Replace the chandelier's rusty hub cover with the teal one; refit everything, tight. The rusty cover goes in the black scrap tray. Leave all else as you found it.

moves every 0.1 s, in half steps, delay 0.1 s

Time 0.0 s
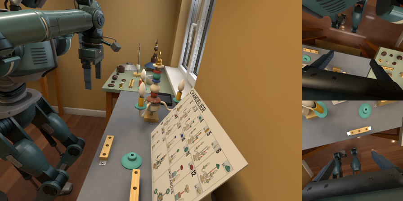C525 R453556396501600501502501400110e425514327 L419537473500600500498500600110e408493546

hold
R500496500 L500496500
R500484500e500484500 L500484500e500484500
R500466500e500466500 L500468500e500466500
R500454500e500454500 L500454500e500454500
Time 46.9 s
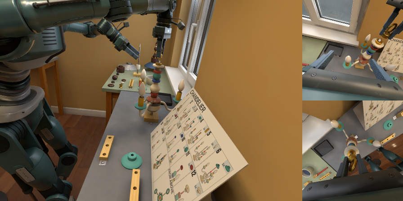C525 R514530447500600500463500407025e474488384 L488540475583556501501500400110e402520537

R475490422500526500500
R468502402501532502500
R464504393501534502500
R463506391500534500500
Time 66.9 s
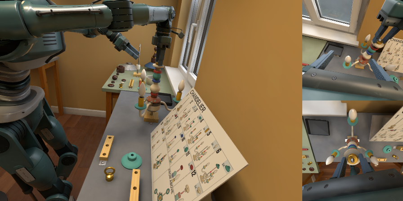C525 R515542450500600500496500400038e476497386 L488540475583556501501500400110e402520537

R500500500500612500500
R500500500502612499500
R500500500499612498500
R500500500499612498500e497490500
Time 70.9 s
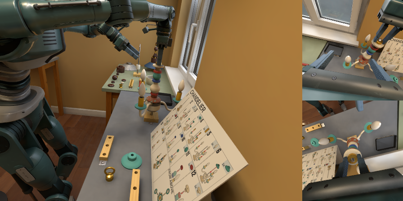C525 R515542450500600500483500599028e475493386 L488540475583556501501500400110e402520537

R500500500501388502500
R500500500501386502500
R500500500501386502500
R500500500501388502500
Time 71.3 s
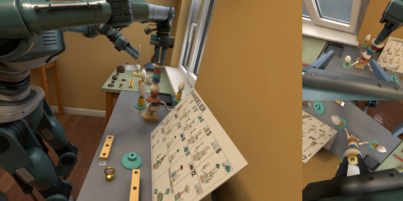C525 R515542450500600500416500554028e475494386 L488540475583556501501500400110e402520537

R500500500501388502500
R500500500501386502500
R500500500501386502500
R502500499501388502500
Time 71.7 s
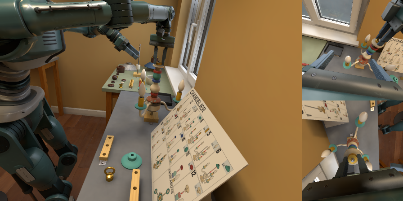C525 R515542450500600500406500465028e475495386 L488540475583556501501500400110e402520537

R502500499500388503500
R502500499498388501500
R502500499500388500500
R502500499501388502500
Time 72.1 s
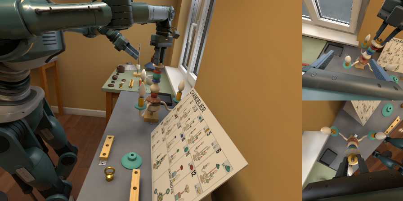C525 R515541450500600500452500412028e476496386 L488540475583556501501500400110e402520537

R502500499500388503500
R502500499500386500500
R503500500500386500500
R503500500500388500500
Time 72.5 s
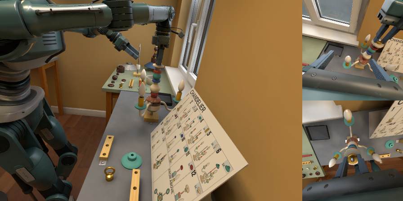C525 R515541450500600500532500405028e476496386 L488540475583556501501500400110e402520537

R501500502500396500500
R501500502500432500500
hold
hold
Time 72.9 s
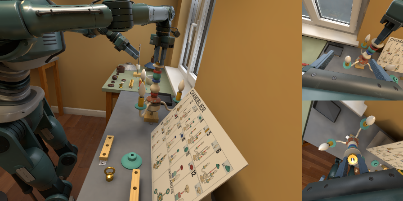C525 R515541450500600500574500433028e476497386 L488540475583556501501500400110e402520537

hold
R501500502500504500510
R501500502500514500500
R501500502500552500500
R500500500500590500500
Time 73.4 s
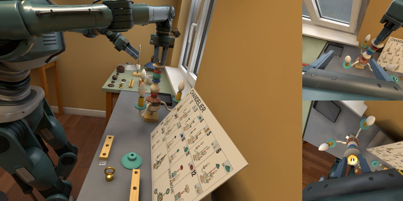C525 R515541450500600500568500427038e476497386 L488541475583556501501500400110e402520537

R500500500499610498500
R500500500499612498500
R498500501500612500500
R499500498500612500500
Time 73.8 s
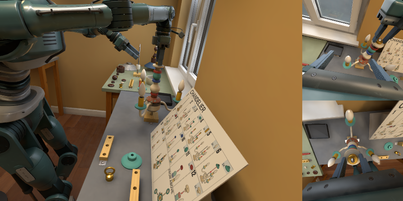C525 R515541450500600500496500400038e475496387 L488540475583556501501500400110e402520537

R500500500499612498500
R500500500499614498500
R500500500502612499500
R502500499502612499500
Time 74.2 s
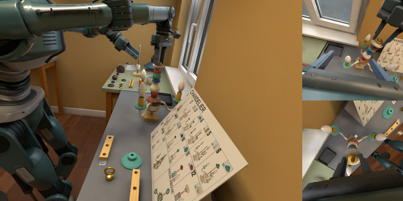C525 R515541450500600500424500435038e476496386 L488540475583556501501500400110e402520537

R500500500499614498500e496488501
R498500501499614498500
R498500501499612498500
R502500499500612500500
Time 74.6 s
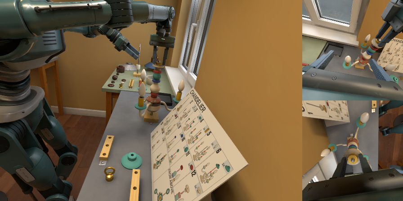C525 R515541450500600500401500512038e475494386 L488540475583556501501500400110e402520537

R502500499500612500500
R500500500500612500500
R498500501499612498500
R500500500499614498500
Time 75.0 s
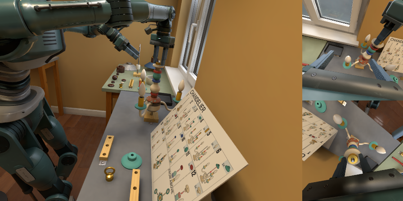C525 R515542450500600500441500581038e475494387 L488540475583556501501500400110e402520537

R500500500500612497500
R500500500500612497500
R500500500500614500500
R500500500500614500500
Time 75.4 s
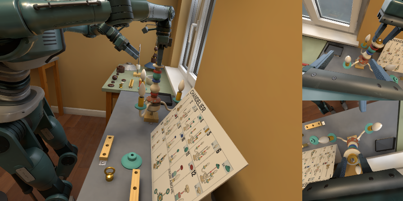C525 R515542450500600500519500598038e475493386 L488540475583556501501500400110e402520537

R500500500500612500500
R500500500499612498500
R502500499499612498500
R500500500500612500500
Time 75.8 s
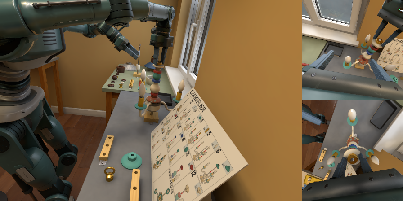C525 R515542450500600500585500553038e474492386 L488540475583556501501500400110e402520537

R500500500500612500500
R500500500500606500500
R498500501500568500500
hold
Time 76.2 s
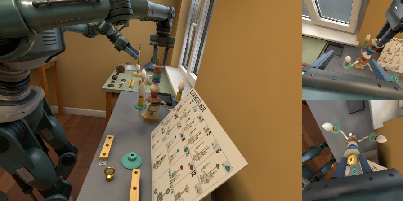C525 R515542450500600500598500478038e474491387 L488540475583556501501500400110e402520537

hold
R500500500500500500500
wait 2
R500500500500496500462
R500500500500484500500
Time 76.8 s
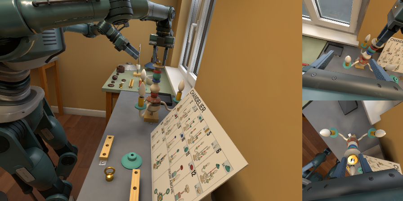C525 R515542450500600500597500474038e474491387 L488540475583556501501500400110e402520537

R500500500500448500500
R502500499500412500500
R502500499500392500500
R502500499501388502500
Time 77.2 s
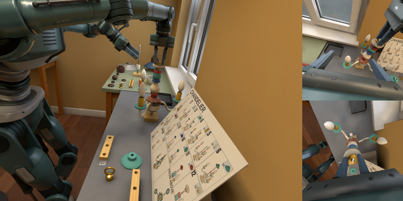C525 R515542450500600500598500520028e474492386 L488540475583556501501500400110e402520537

R502500499501388502500
R502500499501388502500
R502500499500388500500
R502500499500388500500
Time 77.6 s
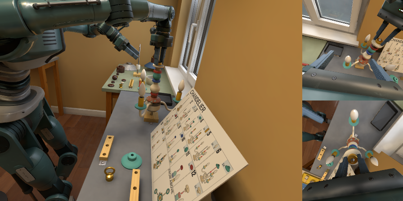C525 R515541450500600500552500585028e475493386 L488540475583556501501500400110e402520537

R502500499500388500500
R503500500500386500500
R503500500500386500500
R501500502500388500500
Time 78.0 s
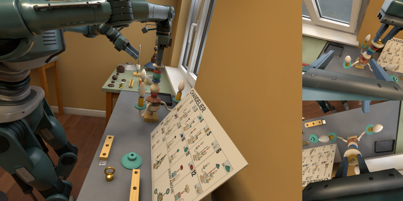C525 R515541450500600500473500596028e475494386 L488540475583556501501500400110e402520537

R500500500500388500500
R500500500501386502500
R500500500498388501500
R500500500500388500500
